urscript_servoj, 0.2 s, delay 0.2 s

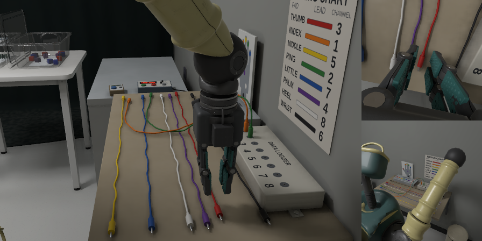R joints 136 4 28 102 -31 -42 121, 728 -7 867, 0 2 -100, 98 20 1, 23. Torso joints 526. Base. Camera 718 -573 1219, -9 92 -38, 100 10 0
servoj([2.3725, 0.0674, 0.4872, 1.7740, -0.5429, -0.7409, 2.1060])
rq_move(202)
set_torso([0.526])
set_base([0.000, 0.000, 0.0000])

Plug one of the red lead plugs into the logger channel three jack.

servoj([2.3685, 0.0477, 0.4805, 1.7671, -0.5483, -0.7483, 2.1055])
set_base([0.000, 0.000, 0.0001])
